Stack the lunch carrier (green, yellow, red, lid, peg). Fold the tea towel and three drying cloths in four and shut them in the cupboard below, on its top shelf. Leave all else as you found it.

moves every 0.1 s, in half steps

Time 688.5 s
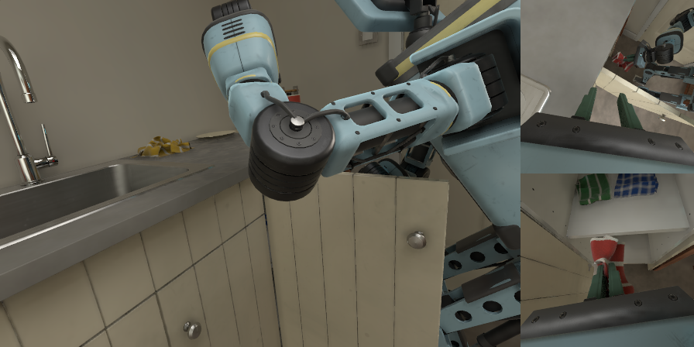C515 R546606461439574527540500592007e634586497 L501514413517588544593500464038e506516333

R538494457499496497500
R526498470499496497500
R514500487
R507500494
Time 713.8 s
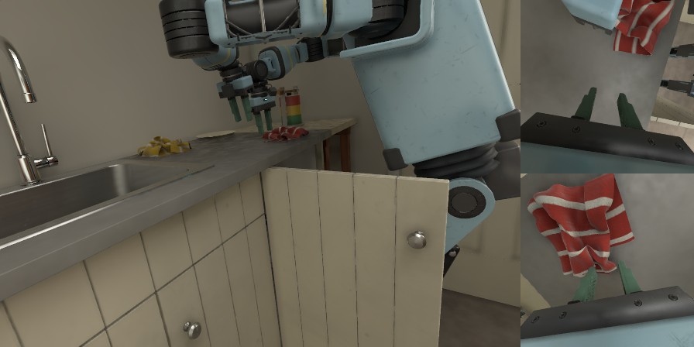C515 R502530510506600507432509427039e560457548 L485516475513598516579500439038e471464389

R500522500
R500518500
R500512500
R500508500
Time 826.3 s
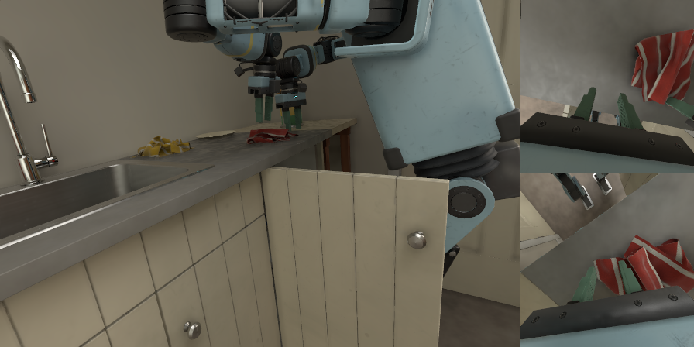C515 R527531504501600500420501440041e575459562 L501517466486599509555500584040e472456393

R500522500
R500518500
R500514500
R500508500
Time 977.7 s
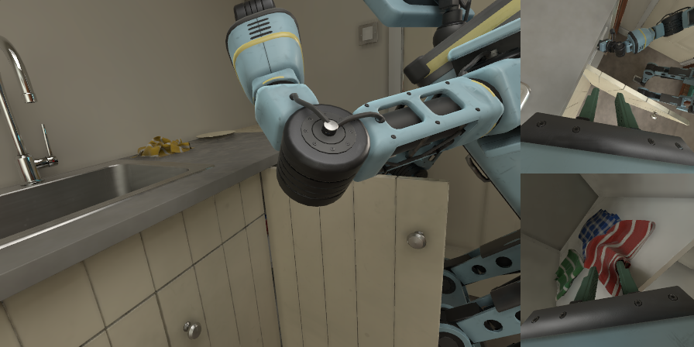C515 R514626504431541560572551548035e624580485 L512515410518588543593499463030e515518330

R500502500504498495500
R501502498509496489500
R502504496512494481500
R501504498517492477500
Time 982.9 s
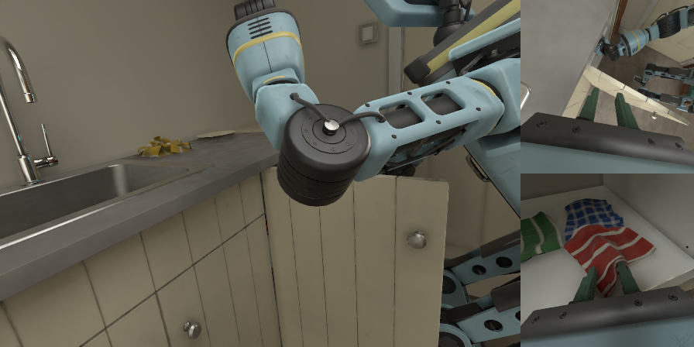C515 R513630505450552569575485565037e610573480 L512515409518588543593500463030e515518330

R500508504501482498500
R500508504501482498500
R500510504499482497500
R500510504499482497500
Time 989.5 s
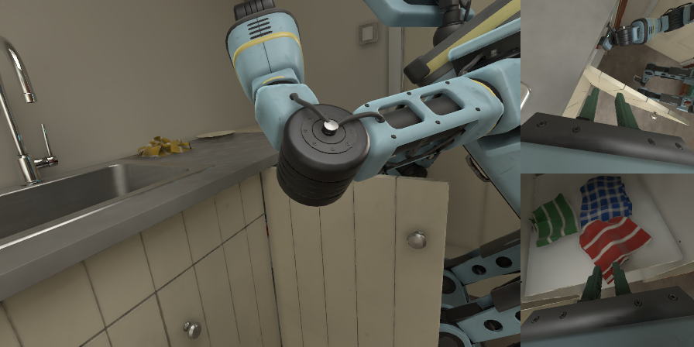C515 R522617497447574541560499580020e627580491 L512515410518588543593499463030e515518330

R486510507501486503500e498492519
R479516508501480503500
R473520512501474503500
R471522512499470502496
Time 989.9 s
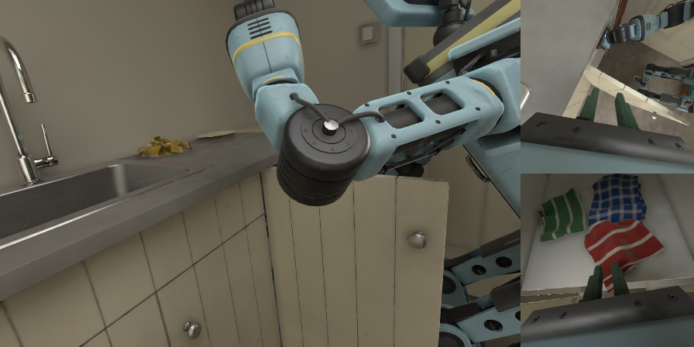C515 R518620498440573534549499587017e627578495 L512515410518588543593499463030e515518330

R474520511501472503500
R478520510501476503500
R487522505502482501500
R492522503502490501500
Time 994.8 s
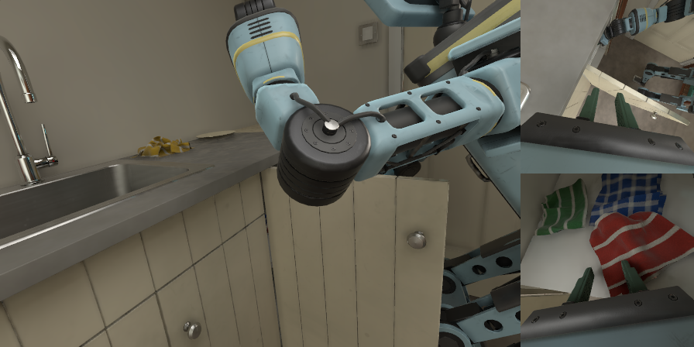C515 R514629505431571517531508595050e627575501 L512515410518588543593500463030e515518330

R499510491494500499500
R499508491494500499493
R500508489494500499500
R500508489494500499494
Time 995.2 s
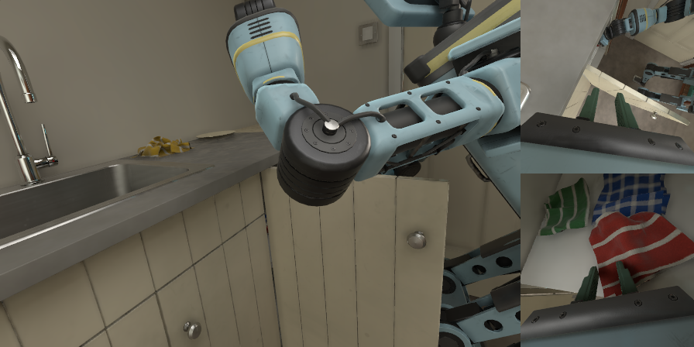C515 R514629503431571514531511594028e627575501 L512515410518588543593500463030e515518330

R500508489493500501500
R499506491493500501494
R499506491491500501500
R499506491491500501493
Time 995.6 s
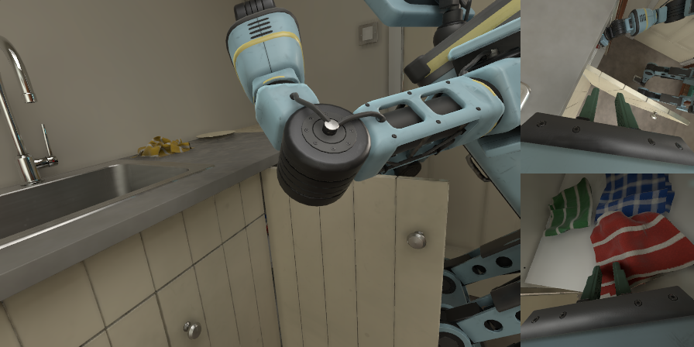C515 R513629502430570511531516594015e627575500 L512515410518588543593500463030e515518330

R499508491488500502500
R499506493488498502500
hold
R501508498496500498500
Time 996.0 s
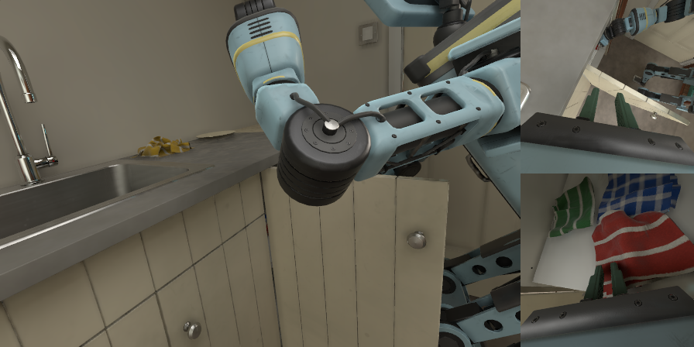C515 R513629501428569507530522593014e628575501 L512515410518588543593500463030e515518330

hold
hold
R503508499503500497500
R503510497511500494500
R502510496518500493500
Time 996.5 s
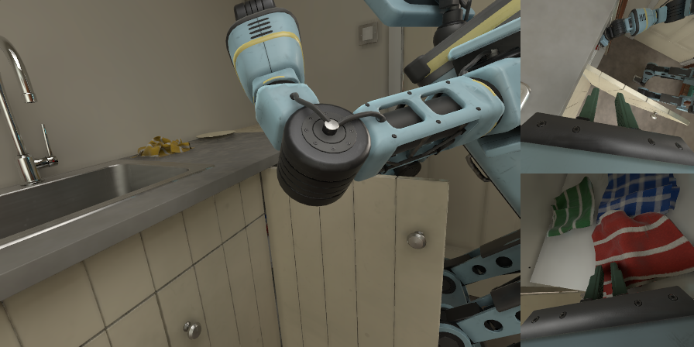C515 R513629501429570510530517594014e627575500 L512515410518588543593500463030e515518330

R501510498518500493500
R503510499519500491500
R503510499521500492500
R502510501521500492500
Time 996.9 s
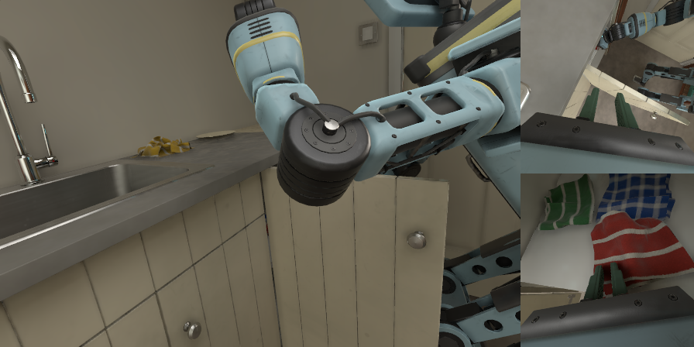C515 R513630500433571521531501595014e625576497 L512515409518588543593500463030e515518330

R502510501519500491500
R502510501519500491500
R502510501521500492500
R504510502516502494500
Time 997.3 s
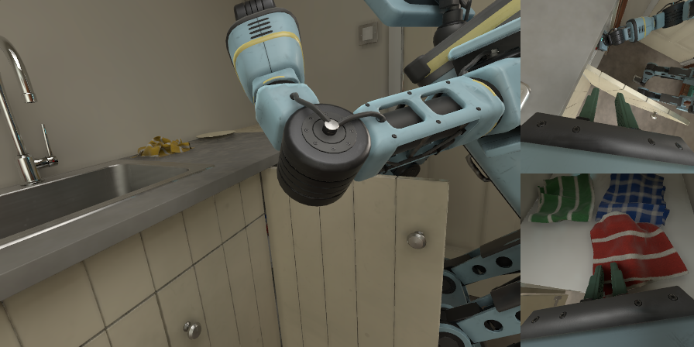C515 R513630500436570531530485594014e622576494 L512515409518588543593500463030e515518330

R503510503508502497500
hold
hold
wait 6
R503508503503500497500
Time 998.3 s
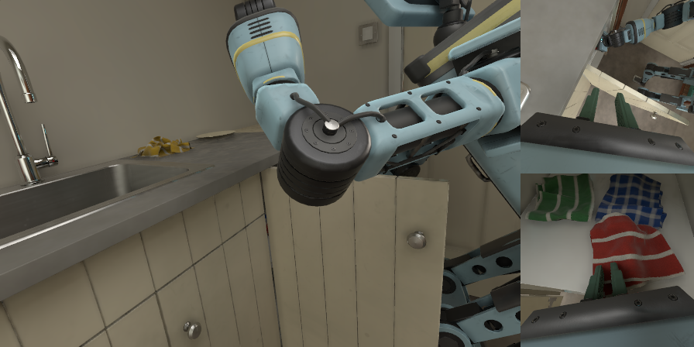C515 R513630500437569534530482593014e622576493 L512515409518588543593500463030e515518330

R503508503509500495500
R503508503507500494506
R504510506499502497500
R506510507494502499506
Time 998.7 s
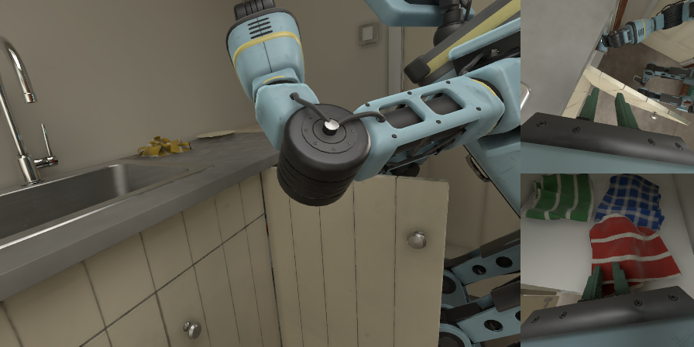C515 R513630501438569536530478593020e621576493 L512515409518588543593500463030e515518330

R506510507491500501500
R506510507491500501506
R508510508494502499500
R506512507496502498505
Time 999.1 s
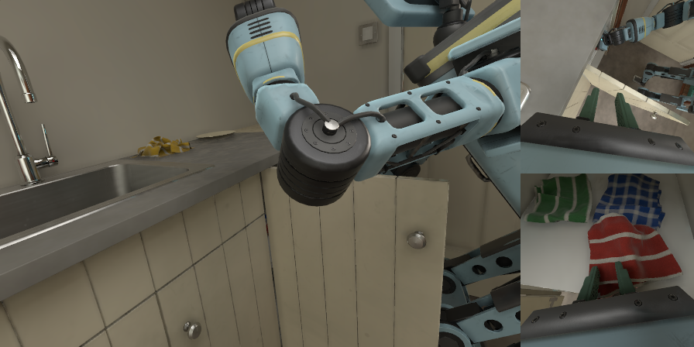C515 R513630502436570532530484594029e623576494 L512515410518588543593500463030e515518330

R505510509496500498500
R505510509494500498506
R507510509
R506510507496502498506
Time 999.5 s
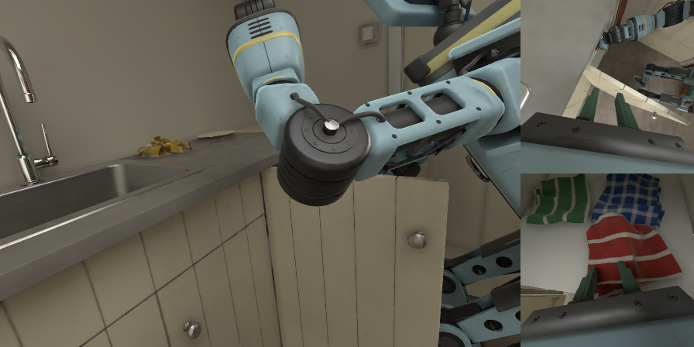C515 R513630503436570530530487594038e624576496 L512515409518588543593500463030e515518330

R506510507496502500500
R506510507
hold
R505512504499500497500
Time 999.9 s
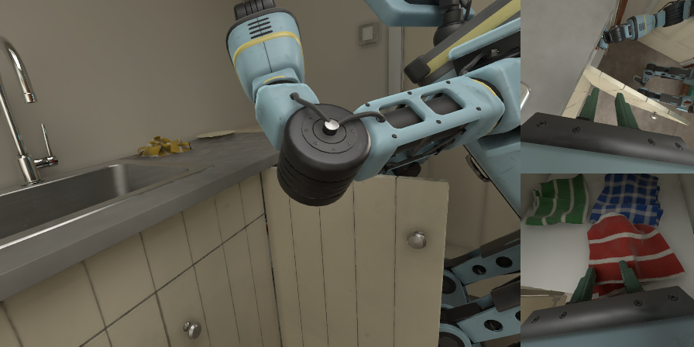C515 R514630504435570529531489594044e624576496 L512515409518588543593500463030e515518330

hold
hold
R504510506499502497508
R505510509
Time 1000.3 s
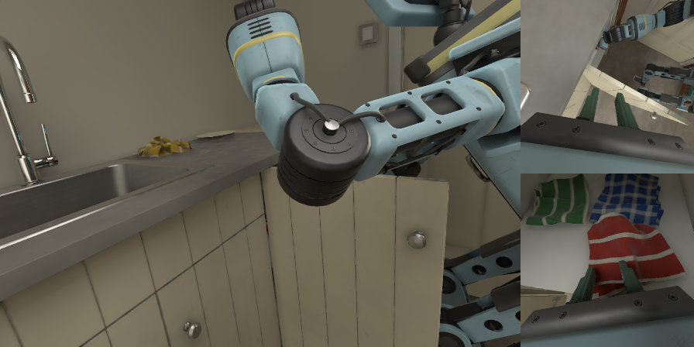C515 R514630504435570529531489595049e625576496 L512515409518588543593500463030e515518330

R506510511496500498509
R508510512
R507510509496502498507
R507508509
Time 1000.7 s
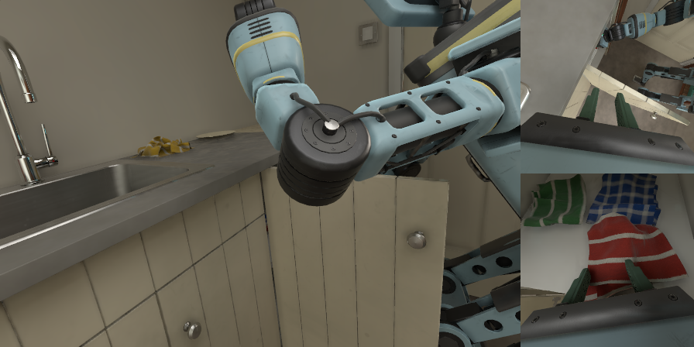C515 R514630505435570528531491595063e626576498 L512515410518588543593500463030e515518330

R505510509499500497507
R506510511499500497500
R505510509499500497507
R506508511
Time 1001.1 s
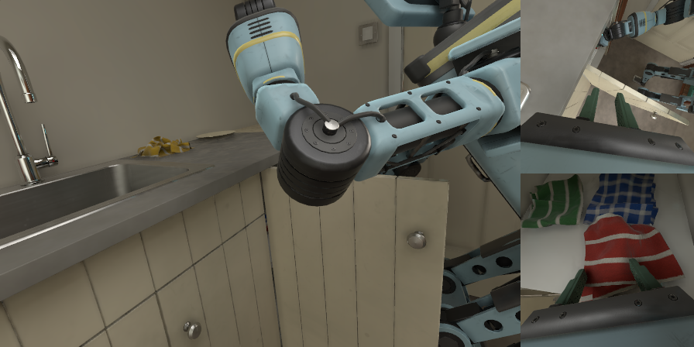C515 R515630507435571526531493595078e626576499 L512515409518588543593500463030e515518330

R505510509501500498507
R506510511501502498500
R505510509501504498500
R505508509501508498497
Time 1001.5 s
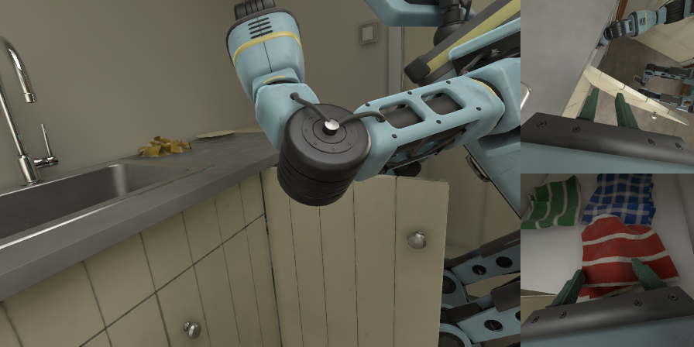C515 R515630508434571526532494595085e627576499 L512515409518588543593500463030e515518330

R504508506502512496500
R502508505502514496503
R501510507502514496504
R502510505503512497500
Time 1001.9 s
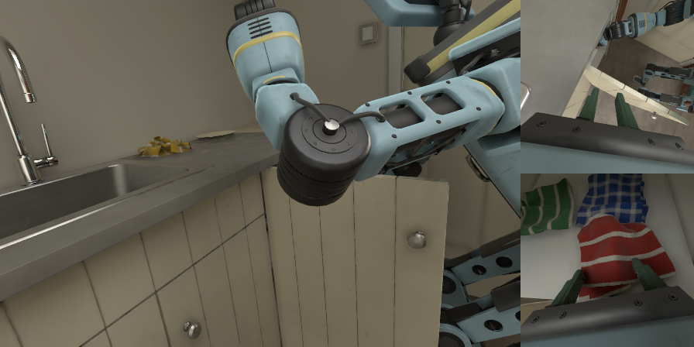C515 R515630509437571531540495592086e626576497 L512515409518588543593500463030e515518330

R502508505503512497500
R502510505501514498500
R501510507501514498500
R504508506502512496503
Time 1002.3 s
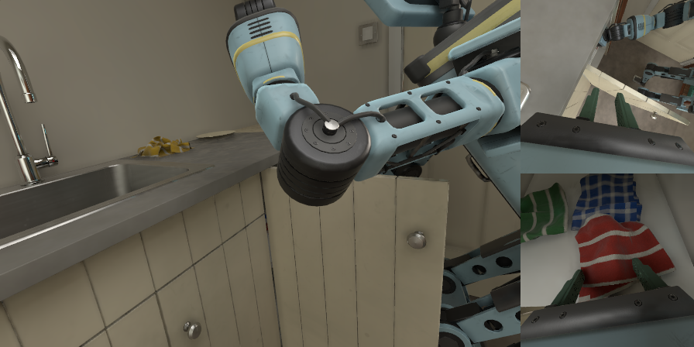C515 R515630510440571537548495588086e624577494 L512515409518588543593500463030e515518330

R504508506503512497504
R502510505503512497500
R502510505502512496500
R502510505502512496500
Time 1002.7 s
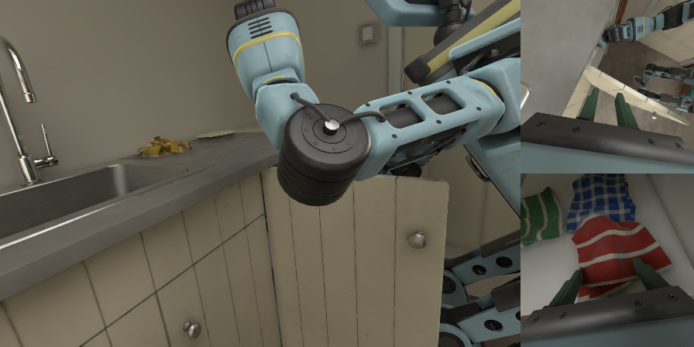C515 R515630510443571542554495584090e622577491 L512515409518588543593500463030e515518330

R501510507502512496503
R503510508502512496500
R504508506502512496500
R504508506502512496500
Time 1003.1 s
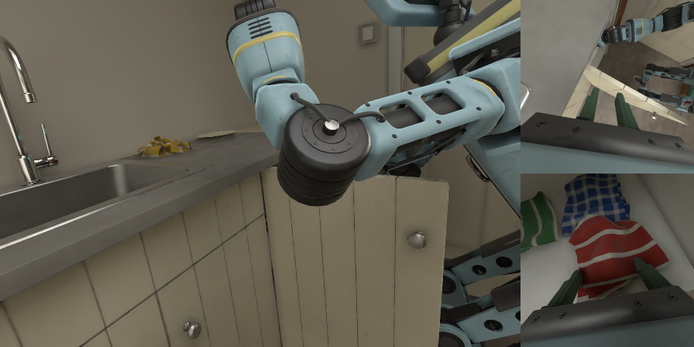C515 R515630511446571546561495579093e620577489 L512515409518588543593500463030e515518330

R502510505502510496500
hold
R504508506503502497503
hold
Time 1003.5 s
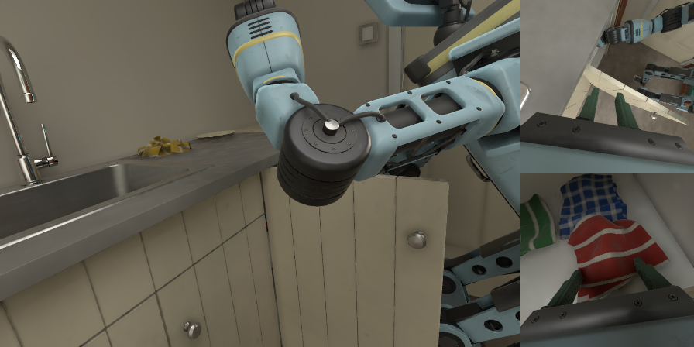C515 R515630511448571548564495577095e619577488 L512515409518588543593500463030e515518330

R503510503502502496500
hold
hold
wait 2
R502502501501500498500
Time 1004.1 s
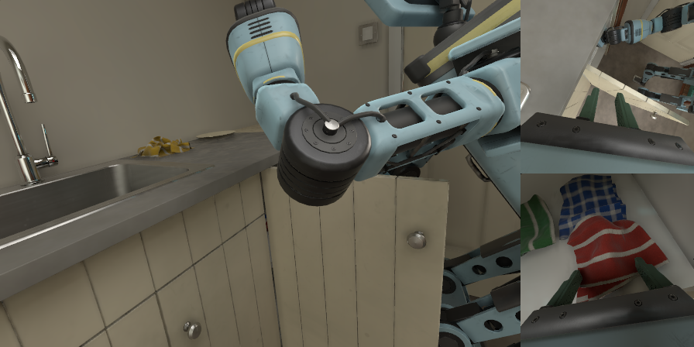C515 R515630511448571548564495577096e619577488 L512515409518588543593500463030e515518330

R504504502
R502498501502502496500
R504490502
R503480499501500498500
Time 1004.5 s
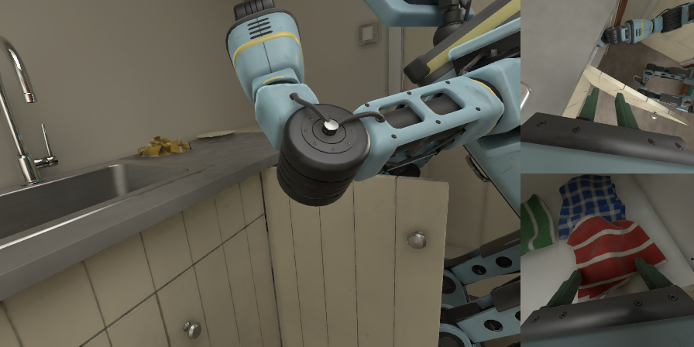C515 R516629511449571549564494576096e619577488 L512515410518588543593499463030e515518330

R504472495498498499492
R507468488496494500500
R510464481496492500492
R513462475496492500500
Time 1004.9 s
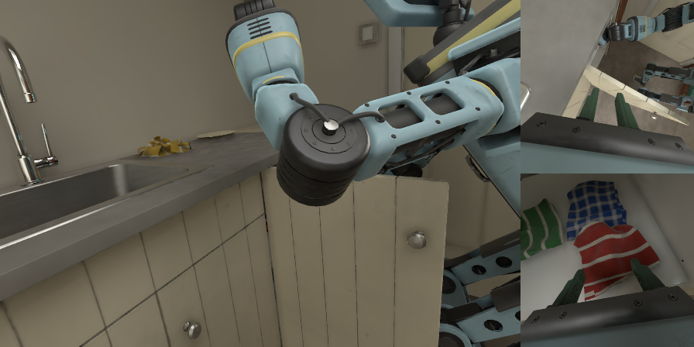C515 R517623509447572545561496579080e623578490 L512515410518588543593499463030e515518330

R514462473494490499496
R514470471494492499500
R516476468496494500497
R519482467498494499500
